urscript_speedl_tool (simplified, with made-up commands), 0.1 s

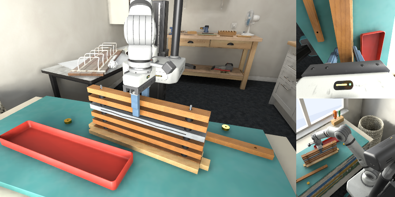R -20 266 454, -1 100 0, -45 0 -89, 46. Base. Camera 429, 0 45 89, 100 -1 0

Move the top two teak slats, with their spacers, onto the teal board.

speedl(in_tool([0.001, 0.002, 0.006, 0.00, 0.00, 0.00]), a=5)
rq_move(242)
set_base([0.000, 0.000, 0.00])
